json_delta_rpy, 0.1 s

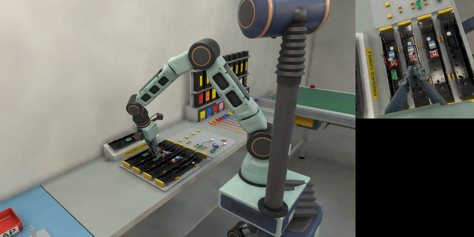R 493 90 856, 2 -34 -94, -100 -2 -2, 11. Base. Camera -306 800 1448, 63 -68 -37, -74 -67 -3

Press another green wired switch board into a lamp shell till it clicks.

{"arm": {"position": {"x": -2.1, "y": 0.6, "z": 14.3}}}
